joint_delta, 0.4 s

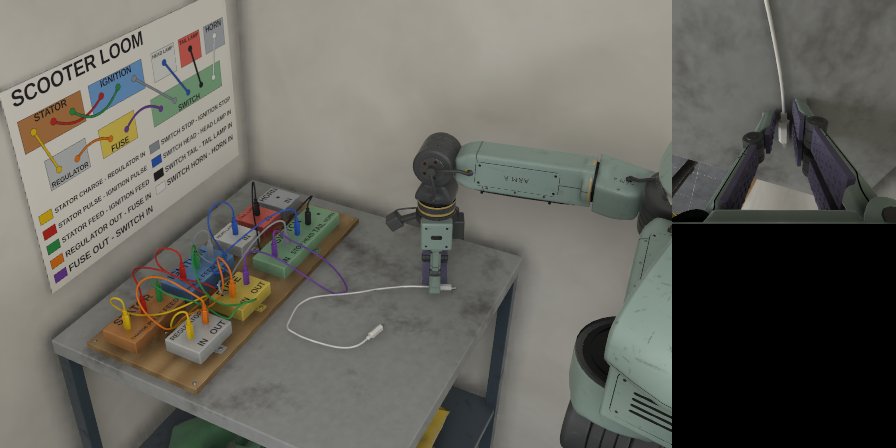R joints 83 105 -89 101 -76 90 -16, 650 -265 22, -3 -2 -100, 56 -83 0, 18. Torso joints 578. Base. Camera 67 708 892, 53 -64 -56, -77 -64 -1

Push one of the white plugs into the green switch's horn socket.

R500497496502496496501500 B500500500
